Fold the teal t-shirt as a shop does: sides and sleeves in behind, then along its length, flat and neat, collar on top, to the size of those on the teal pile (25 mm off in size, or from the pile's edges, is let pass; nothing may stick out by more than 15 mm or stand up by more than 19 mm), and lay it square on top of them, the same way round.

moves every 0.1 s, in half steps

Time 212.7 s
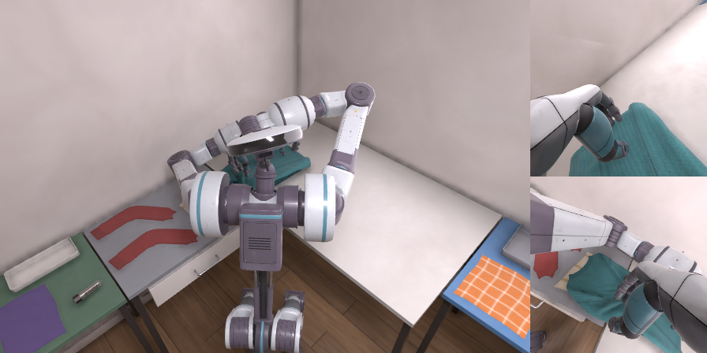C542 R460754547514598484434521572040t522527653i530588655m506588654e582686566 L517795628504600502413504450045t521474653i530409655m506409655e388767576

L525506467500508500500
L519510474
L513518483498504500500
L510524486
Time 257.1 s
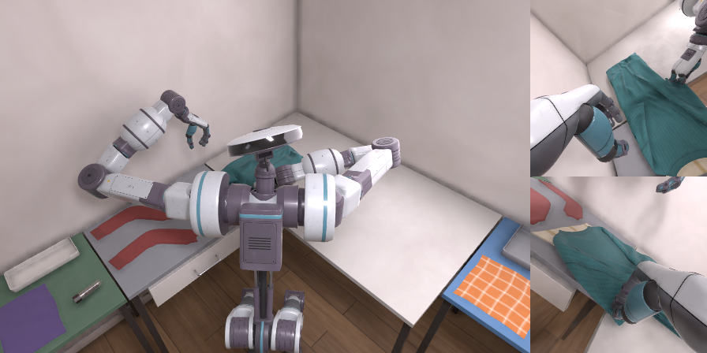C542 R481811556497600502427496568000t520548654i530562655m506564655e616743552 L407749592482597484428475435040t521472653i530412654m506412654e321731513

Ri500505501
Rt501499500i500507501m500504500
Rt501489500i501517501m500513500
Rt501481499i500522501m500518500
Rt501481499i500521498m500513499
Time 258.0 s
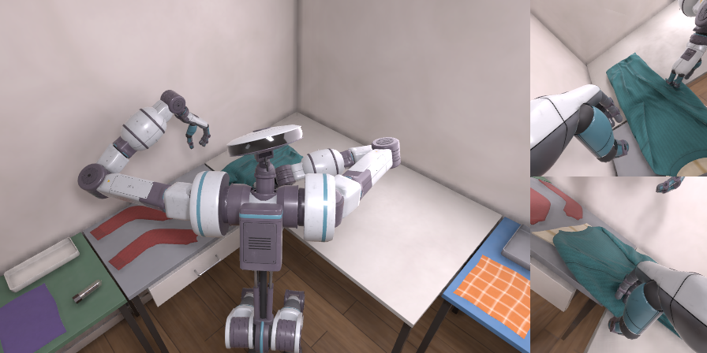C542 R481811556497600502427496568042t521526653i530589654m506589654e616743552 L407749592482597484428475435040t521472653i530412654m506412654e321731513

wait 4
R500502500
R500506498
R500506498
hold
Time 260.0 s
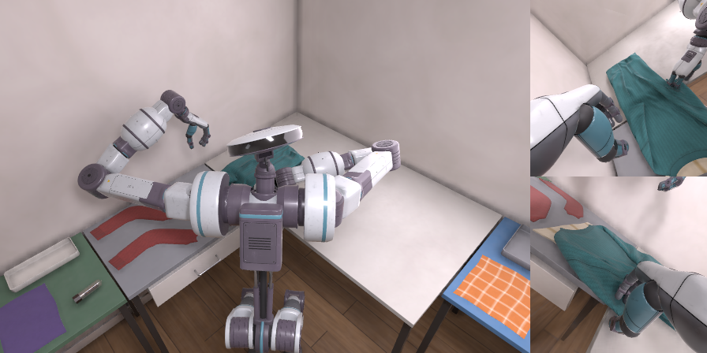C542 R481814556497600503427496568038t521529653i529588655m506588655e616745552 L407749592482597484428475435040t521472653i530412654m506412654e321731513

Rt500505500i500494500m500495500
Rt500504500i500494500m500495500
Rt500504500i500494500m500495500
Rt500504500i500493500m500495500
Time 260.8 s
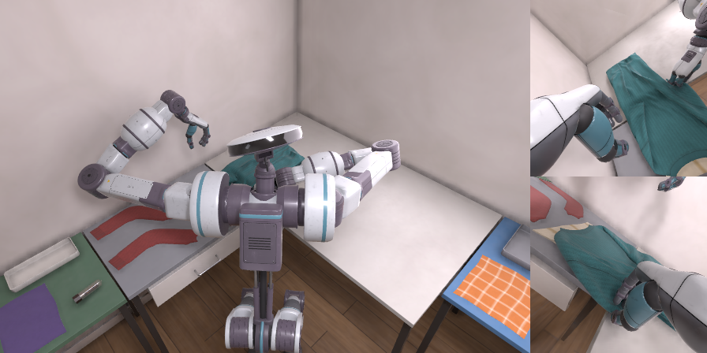C542 R481814556497600503427496568012t522541653i529573655m506575654e616745552 L407749592482597484428476435040t521472653i530412654m506412654e321731513

Rt500505500i500494500m500495500
Rt500505500i500492499m500494500
Rt500506500i500492499m500495500
Rt499506500i500492499m500495500
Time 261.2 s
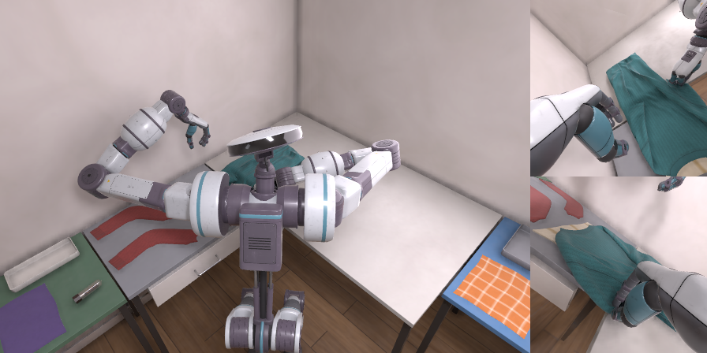C542 R481814556497600503427496568001t522546654i529567655m506569655e616745552 L407749592482597484428476435040t521472653i530412654m506412654e321731513

Rt499507499i500498499m500495500
Rt500504499m500494500
Rt500506499i500497499m500499500
Rt501510497i500493498m500499499
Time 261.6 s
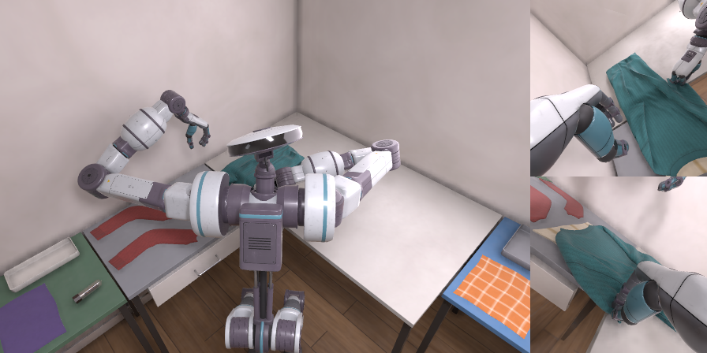C542 R481814556497600503427496568000t521546655i529564655m505565655e616745552 L407749592482597484428476435040t521472653i530412654m506412654e321731513

Rt501514496i500491497m501498498
Rt501515496
hold
Rt501514496
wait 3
R500498500500498500500t502520493i499486495m500496499
R498488501500496498500t503528489i499480492m500493497
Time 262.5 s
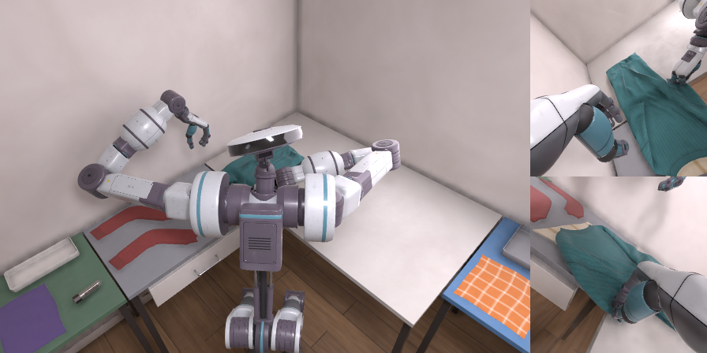C542 R481813556497600503427496568000t521548655i530565656m506564654e616745552 L407749592482597484428475435040t521472653i530412654m506412654e321731513

R495474503499494498500t503531487i498479491
R490460506498494500500t503529488e491458512
R488452507498492500500i494490495m501492496e488448514
R485450511499490498500
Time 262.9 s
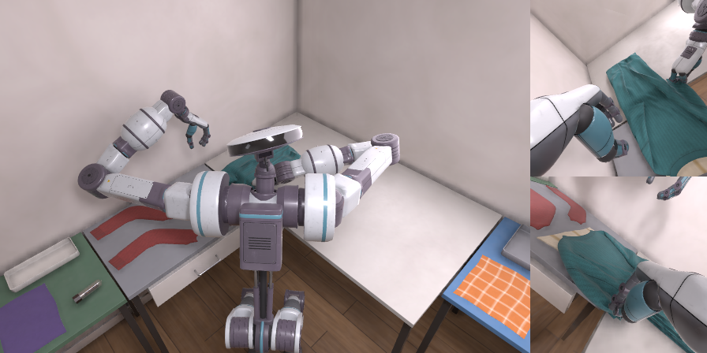C542 R479806557498600502424497565000t521554653i535557653m506565654e615737554 L407749592482597484428475435040t521472653i530412654m506412654e321731513

R483454512497490497500i494487494
R482460514497492497500
R486468513499494498500
R490478508499496498500
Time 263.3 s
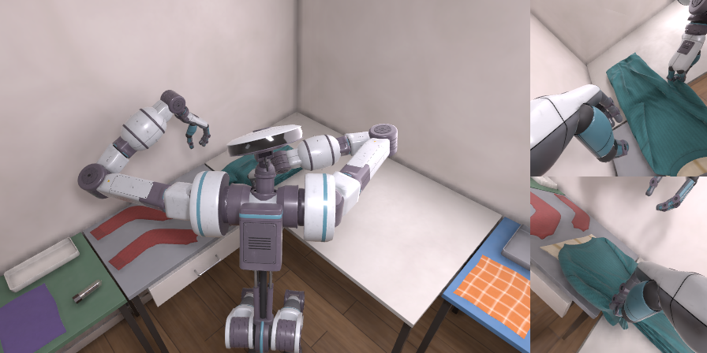C542 R476798559500600500420500560000t521554653i534558654m506565654e612729557 L407749592482597484428475435040t521472653i530412654m506412654e321731513

R495488505
hold
hold
hold
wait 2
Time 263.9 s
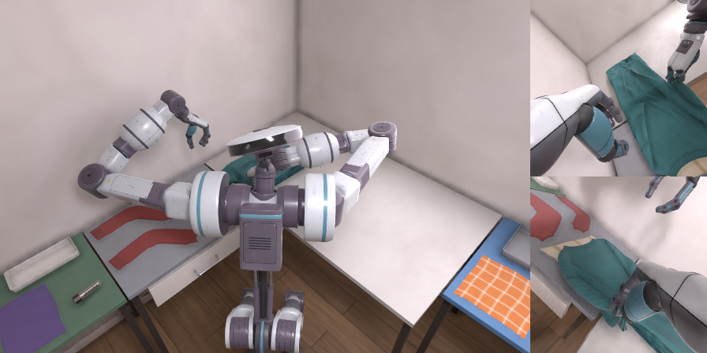C542 R475796560500600500419500559000t521554653i534558654m506565654e611727558 L407749592482597484428475435040t521472653i530412654m506412654e321731513

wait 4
R496496499500498500500 L495498497
R494488499 L486498490500500498500
R490480498499496498500 L478498482
R489474495499494498500e485466509 L471498476502500499500
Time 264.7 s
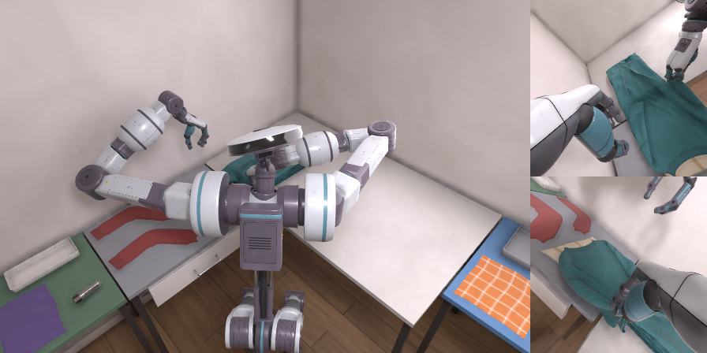C542 R474794559501600499418501558000t521554653i534558654m506565654e610725559 L404749590482597484428476435040t521472653i530412654m506412654e319730509

R484468496499492498500 L464496470503500497500
R480464497499492498500 L457496467
R474458498497490497500 L448494460503500497500
R469456499497488495500 L441494456503500497500
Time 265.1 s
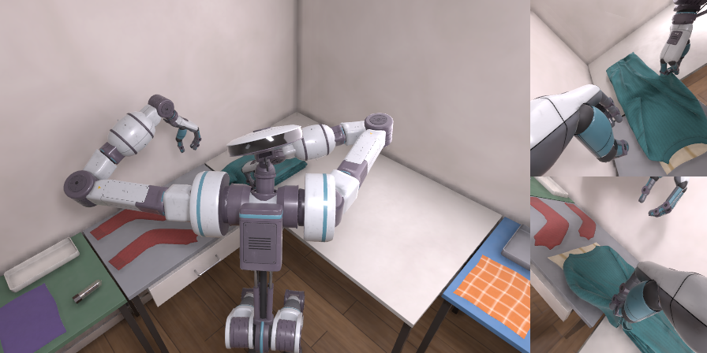C542 R470786559503600498415503552000t521554653i534558654m506565654e605718561 L396748583484598486427479435040t521472653i530412654m506412654e316724493

R467456500498486493500 L439492454503500495500
R467460500496484493500 L439494454503500495500e495464396
R465464502495482495500 L439494454503500497500
R460466503496482493500e450462520 L439494454503500497500
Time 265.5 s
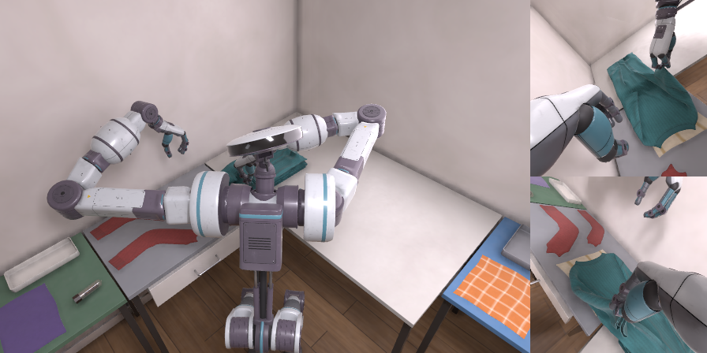C542 R463778558507600496410508542000t521554653i534558654m506565654e597709565 L383746574487598489426483435040t521472653i530412654m506412654e314716471

R457468506496482491500e441462522 L439494454503498495500
R453468507496480491500e441468522 L439492456503498495500
R452474509496478491500e439478522 L444494459503500497500
R452476511497478489500e435480523 L453494466503500497500
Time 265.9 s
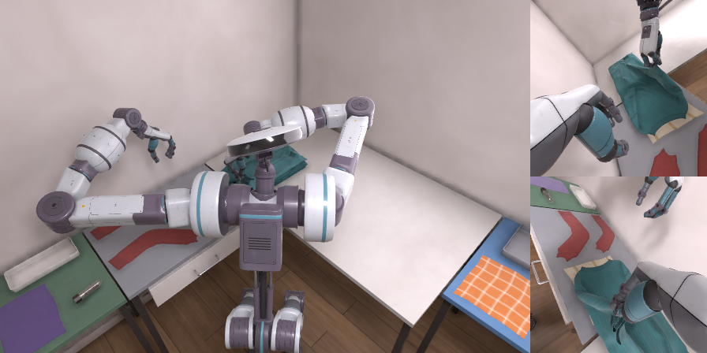C542 R454771559515599495405516528000t520554653i534558654m506565654e585703570 L370745565490599491426487434040t521472653i530412654m506412654e316711452

R455484516499480489500e435484521 L461494474503500497500
R458492519498482491500e440492518 L466496477
R459504523499482489500 L474498481500500498500
R463508526499484489500 L483498487
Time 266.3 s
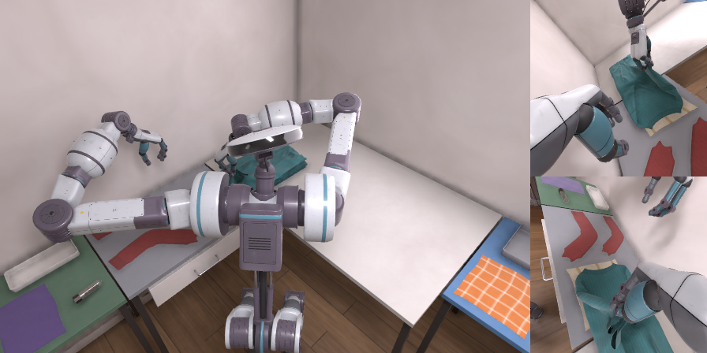C542 R446769563523597496404523514000t520554653i534558654m506565654e571701574 L363744560492599493426489434040t521472653i530412654m506412654e319711443

R477508517500490494500 L491500494
hold
hold
hold
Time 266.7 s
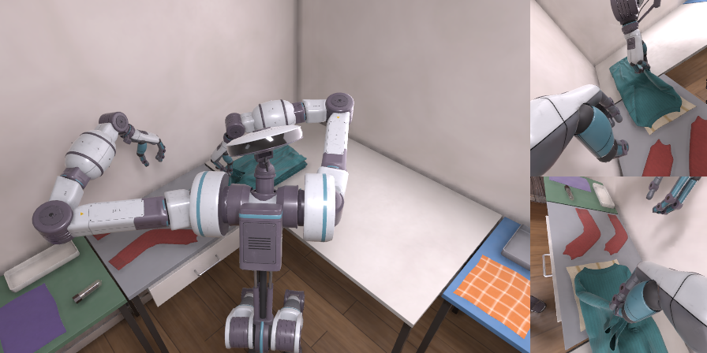C542 R443770566526597497404526509000t520554653i534558654m506565654e567701576 L362744559492599493426489434040t521472653i530412654m506412654e319710441

R500500500
hold
L498500501
R498500501 L498500501
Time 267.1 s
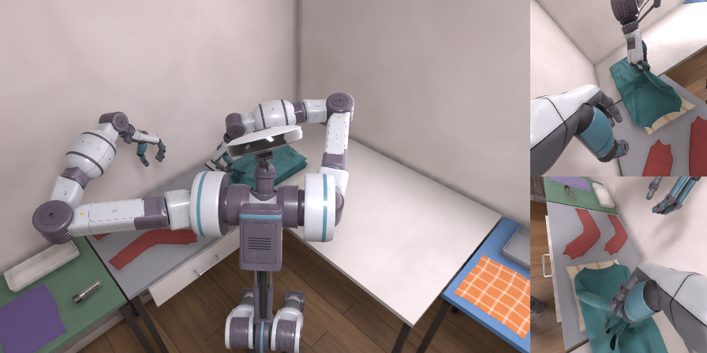C542 R443770566526597497404526510000t520554653i534558654m506565654e567701576 L362744559492599493426489434040t521472653i530412654m506412654e319710441

hold
hold
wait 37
R499504506500498498500
R495508511499496498500
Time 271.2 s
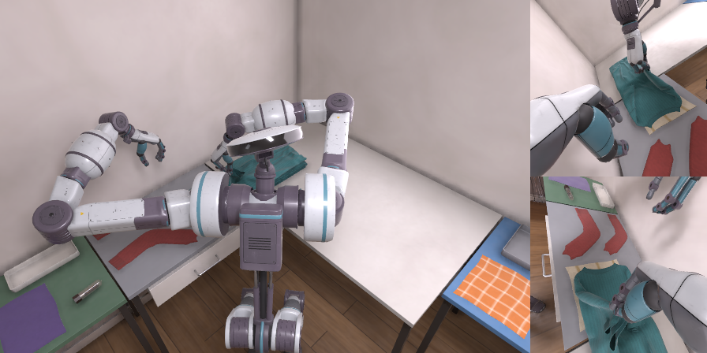C542 R442770566526597497404526510000t520554653i534558654m506565654e566702576 L362744559492599493426489434040t521472653i530412654m506412654e319710442

R492514517499494496500
R490518522500492494500
R487522528500490494500
R484528531500488492500
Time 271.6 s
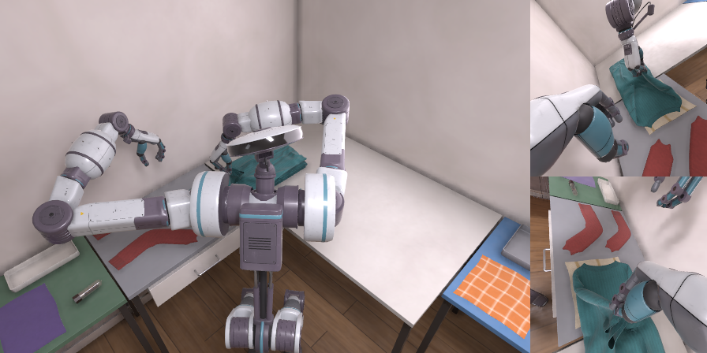C542 R441774571530595498405530504000t520554653i534558654m506565654e562704577 L362744559492599493426489434040t521472653i530412654m506412654e319710442

R483536535502488490500e463512509
R480540538502488490500e456516510
R480544540500486490500e454520509
R478546538500486490500e452522509
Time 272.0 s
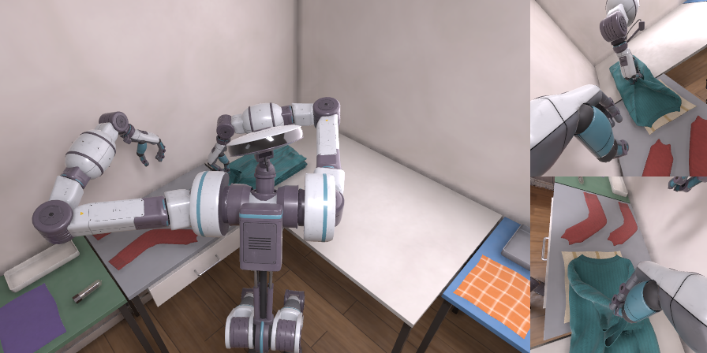C542 R437782579537593501407537495000t520554653i534558654m506565654e553708579 L362744559492599493426489434040t521472653i530412654m506412654e319710442

R481548536502488490500e455522507
R479550534502488490500e453528507
R480552530502488490500e455526505
R481552528502490492500
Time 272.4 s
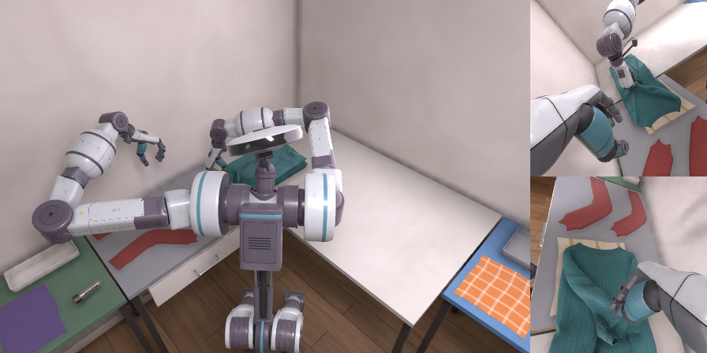C542 R433793586543590505411543487000t520554653i534558654m506565654e543714581 L362744559492599493426489434040t521472653i530412654m506412654e319710441

R482548524504492493500e460542504
R484544517504492493500e466558504
R487538511501494494500e477564502
R488532507501496494500e484562500
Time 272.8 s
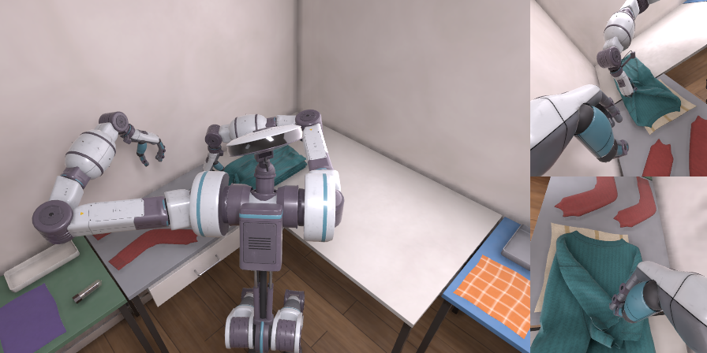C542 R430802590547588508414548483000t520554653i534558654m506565654e536725582 L362744559492599493426489434040t521472653i530412654m506412654e319710442

R492524506e488550499
R495518505503498497500e492534498
R497508503e494518499
Re498506500
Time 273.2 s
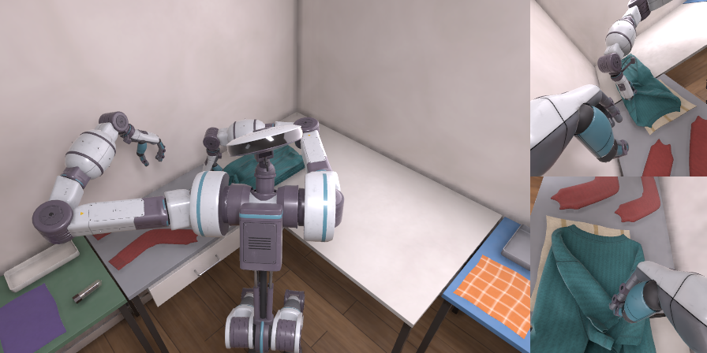C542 R429806591549586510415550482000t520554653i534558654m506565654e534733581 L362744559492599493426489434040t521472653i530412654m506412654e319710441

hold
hold
R500500500
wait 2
R502500499
hold
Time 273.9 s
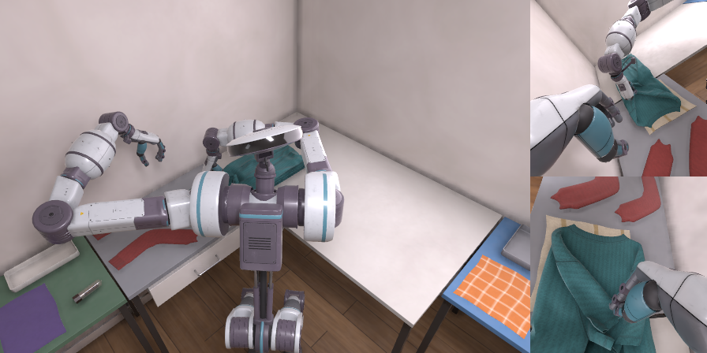C542 R429806591549586510415550482000t520554653i534558654m506565654e534733581 L362744559492599493426489434040t521472653i530412654m506412654e319710441

hold
hold
R501494496e506508500
R504488491500500502500e513516499
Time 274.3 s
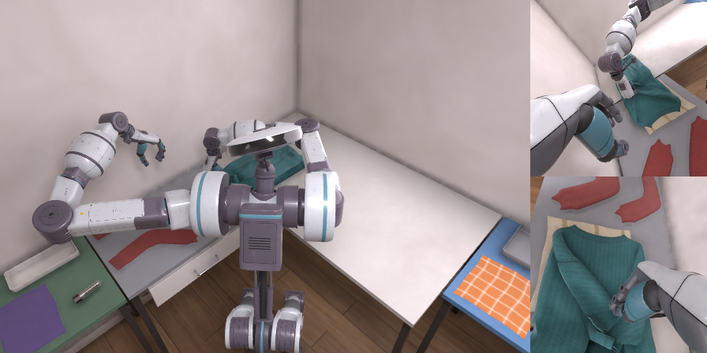C542 R429805591549586510415550482000t520554653i534558654m506565654e534734581 L362744559492599493426489434040t521472653i530412654m506412654e319710441

R510486486499500504500e521520499
R515486483499500504500e527522498
R515492481499500506500e529518499
R513498481499500506500
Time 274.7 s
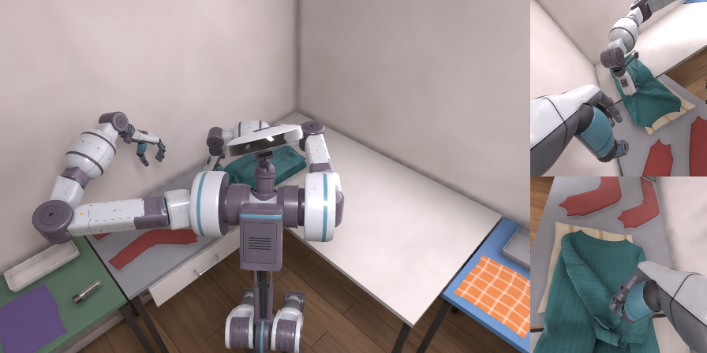C542 R432803587546588510413547482000t520554653i534558654m506565654e539738581 L362744559492599493426489434040t521472653i530412654m506412654e319710441

R513508483497500505500
R512514484497500505500
R507518489499500506500
R504516493
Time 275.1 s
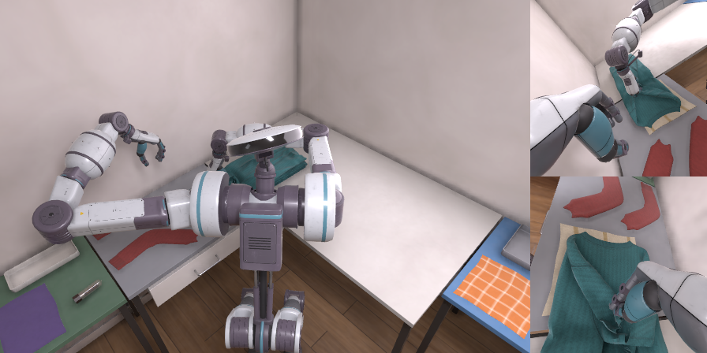C542 R434806584542590509412543482000t520554653i534558654m506565654e544741581 L362744559492599493426489434040t521472653i530412654m506412654e319710441

R503510497500500502500
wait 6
Rt504524490m501492496
Rt503512494i496494497m500499498
Rt501489500i497512501m500512500
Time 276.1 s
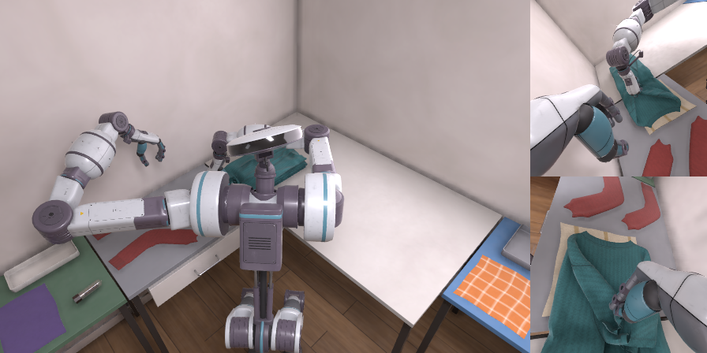C542 R434807584542590509411543481000t520554652i534559654m506566654e545742581 L362744559492599493426489434040t521472653i530412654m506412654e319710441

Rt501475501i497528502m500515500
Rt504477502i499521501m500520501
Rt501483501i498515500
Ri499508499m500507500
